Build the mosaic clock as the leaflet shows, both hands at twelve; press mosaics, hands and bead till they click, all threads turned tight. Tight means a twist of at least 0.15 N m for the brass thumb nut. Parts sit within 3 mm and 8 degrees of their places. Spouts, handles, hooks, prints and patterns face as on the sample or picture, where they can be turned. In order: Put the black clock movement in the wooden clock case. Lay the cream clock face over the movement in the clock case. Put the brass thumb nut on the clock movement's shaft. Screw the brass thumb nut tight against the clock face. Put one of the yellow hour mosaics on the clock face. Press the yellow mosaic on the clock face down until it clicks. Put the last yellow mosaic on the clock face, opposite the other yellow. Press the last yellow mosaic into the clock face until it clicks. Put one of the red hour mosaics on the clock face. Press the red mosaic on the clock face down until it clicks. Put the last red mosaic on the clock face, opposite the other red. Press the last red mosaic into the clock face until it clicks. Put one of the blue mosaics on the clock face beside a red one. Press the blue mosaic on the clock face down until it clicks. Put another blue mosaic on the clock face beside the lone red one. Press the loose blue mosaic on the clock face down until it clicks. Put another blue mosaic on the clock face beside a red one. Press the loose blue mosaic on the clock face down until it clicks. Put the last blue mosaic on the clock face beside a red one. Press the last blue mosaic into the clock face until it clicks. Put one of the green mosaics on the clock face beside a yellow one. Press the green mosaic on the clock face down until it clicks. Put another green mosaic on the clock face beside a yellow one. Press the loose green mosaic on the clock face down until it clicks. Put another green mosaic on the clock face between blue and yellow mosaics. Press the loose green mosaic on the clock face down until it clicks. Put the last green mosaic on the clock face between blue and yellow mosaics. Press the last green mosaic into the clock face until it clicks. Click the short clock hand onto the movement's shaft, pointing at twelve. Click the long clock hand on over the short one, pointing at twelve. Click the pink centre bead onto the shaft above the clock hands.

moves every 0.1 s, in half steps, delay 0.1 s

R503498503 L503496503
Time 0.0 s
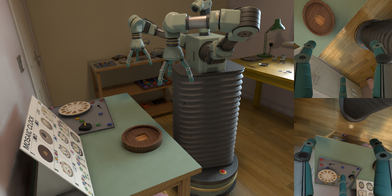C522 R489571578500600500513500401142t500418647i571541647m429541647e499522647 L533570482500600500487500599142t500582647i571459647m429459647e600512460

B504503505
B515510517
B527519532
B535524540
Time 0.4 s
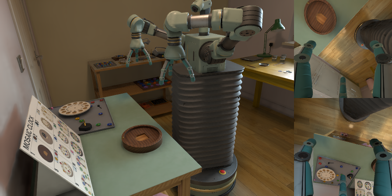C522 R487571573500600499516499401142t500418647i571541647m429541647e496522643 L534569478500600500484500599142t500582647i571459647m429459647e600512458

B534524539
L500502494 B526518529
B513509515
B511506512
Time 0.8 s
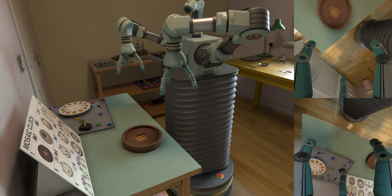C522 R476573547501600501525501403142t500418647i571541647m429541647e480522621 L532571458501600501474499597142t500582647i571459647m429459647e603512448

B519509522
B532516536
B537519540
B534518535
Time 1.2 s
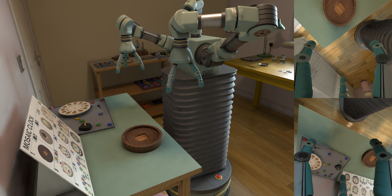C522 R474570538500600499532499405142t500418647i571541647m429541647e472522609 L536568453499600499468501595142t500582647i571459647m429459647e605512444

B523512523
B512506512
B512504514
B522508525
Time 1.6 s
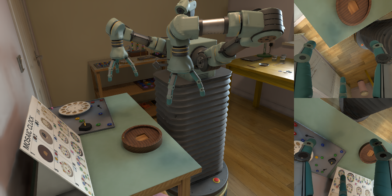C522 R468572520500600501538501407142t500418647i571541647m429541647e461521592 L535571439500600501462499592142t500582647i571459647m429459647e607512437

B534512536
B539514539
B535513534
B522509522
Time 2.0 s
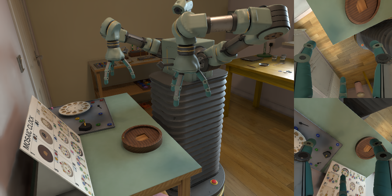C522 R462572502501600500547500412142t500418647i571541647m429541647e450522573 L537570428500600501453500588142t500582647i571459647m429459647e608512432

hold
hold
hold
hold
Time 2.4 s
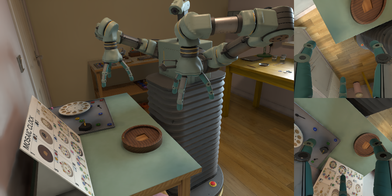C522 R463570498500600500549500413142t500418647i571541647m429541647e445521565 L540569425499600500451500587142t500582647i571459647m429459647e610512430

hold
hold
hold
hold
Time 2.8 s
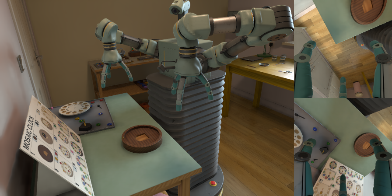C522 R461572496501600501549500413142t500418647i571541647m429541647e446522565 L538570424500600501451499587142t500582647i571459647m429459647e609512430

hold
hold
hold
hold
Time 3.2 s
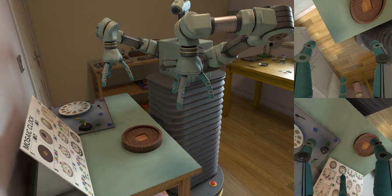C522 R462571497500600500549500413142t500418647i571541647m429541647e446522565 L539570425500600500451500587142t500582647i571459647m429459647e609512430

hold
hold
L505496503500498500500
L508496501498494501500
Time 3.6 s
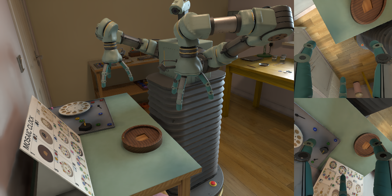C522 R462571497500600500549500413142t500418647i571541647m429541647e446522565 L539570424500600500451500587142t500582647i571459647m429459647e609512430

L513496497498490501500
L518496493497486500500
L525498489497480500500
L531496486497476500500
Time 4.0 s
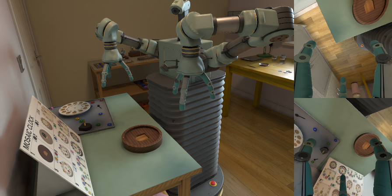C522 R462571497500600500549500413142t500418647i571541647m429541647e446522565 L541570423500600500446500584142t500582647i571459647m429459647e611513430

L535498485497470500500e526508509
L540498481496466501500e529510509
L544502480497460503500e533514511
L547504480498458501500e538520510
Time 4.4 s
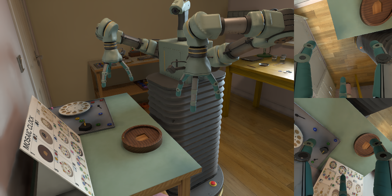C522 R462571497500600500549500413142t500418647i571541647m429541647e446522565 L546570420500600498433501574142t500582647i571459647m429459647e616514431

L549506481498454501500e539526508
L552508481498452501500e539530508
L552512481498448501500e541534507
L552518484500446503500e539540505
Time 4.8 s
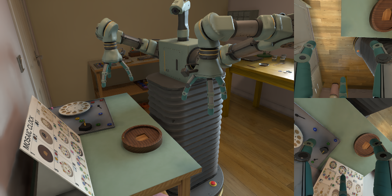C522 R462571497500600500549500413142t500418647i571541647m429541647e446522565 L554571416499600497416500554142t500582647i571459647m429459647e623519433

L551522485503444503500e538546504
L549524486503444503500e537550502
L545528490504444502500e531554499
L540532491504444502500e528556499
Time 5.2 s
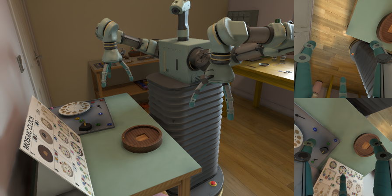C522 R462571497500600500549500413142t500418647i571541647m429541647e446522565 L562575414497600498403498525142t500582647i571459647m429459647e630526434

L534534494506444500500e523558496
L529536496506444500500e515560492
L521536497506444500500e515560492
L516538500506446500500e506562489
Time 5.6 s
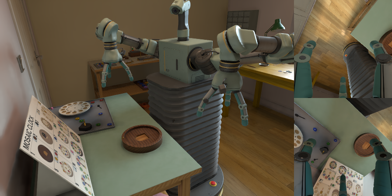C522 R462571497500600500549500413142t500418647i571541647m429541647e446522565 L568581412497600500400497494142t500582647i571459647m429459647e635535434

L508536501506448500500e502560487
L504534502504450499500e498558486
L498532501504452499500e490556482
L494530502504454499500e487552482
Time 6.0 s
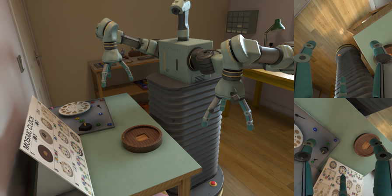C522 R462571497500600500549500413142t500418647i571541647m429541647e446522565 L569588412496600503407497465142t500582647i571459647m429459647e636544433

L490526504503456497500e483546480
L487522503503458497500e480538480
L484518503502460496500e479534479
L483516502500462497500e476530479
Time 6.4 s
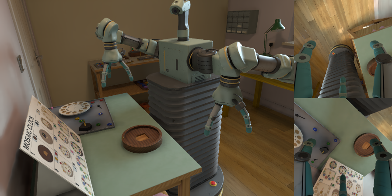C522 R462571497500600500549500413142t500418647i571541647m429541647e446522565 L567592412496600504418499443142t500582647i571459647m429459647e634552431

L483512502500464497500e477524480
Re502500496 L483510502499468496500e477522483
L486506502499470496500e480516486
Re502500496 L484504500497472497500e478514484
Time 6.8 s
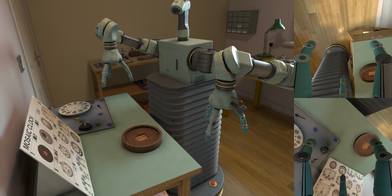C522 R462571497500600500549500413142t500418647i571541647m429541647e446522565 L565595411498600503431501427142t500582647i571459647m429459647e631557428

L487502501497474497500e479512489
L487500501496478498500e481510490
L490498501497480497500e481504490
L490498501497484497500e482504492
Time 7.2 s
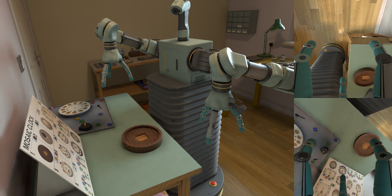C522 R462571497500600500549500413142t500418647i571541647m429541647e446522565 L562596411499600502442501418142t500582647i571459647m429459647e628559426

L493496501499486498500e488502492
L494498502497490500500
L497496503497492500500
hold
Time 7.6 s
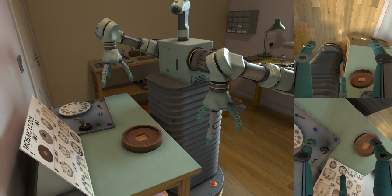C522 R462571497500600500549500413142t500418647i571541647m429541647e446522565 L561596411500600500449500414142t500582647i571459647m429459647e626560425

L500496503
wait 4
L501494504
hold
hold
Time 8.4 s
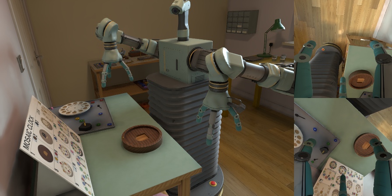C522 R462571497500600500549500413142t500418647i571541647m429541647e446522565 L561596411500600500450500413142t500582647i571459647m429459647e626559425

L501496504
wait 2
Rt500501500i499500500m501500500
R497500503500496500500t500509500i492496500m508496500
R490506504500490500500t500512500i490494500m510494500
R472518501500480500500t500511500i491494500m509494500
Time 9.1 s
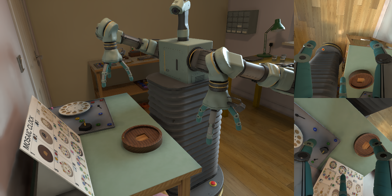C522 R462571497500600500549500413142t500421647i568540647m432540647e446522565 L561595411500600500450500413142t500582647i571459647m429459647e626559425

R453532498500470500500t500508499i491495499m509495499
R425552494500460500500t500506500i491495500m509495500
R403568492498452501500t500505500i491495500m509495500
R384584489498446501500t500506500i490494500m510494500
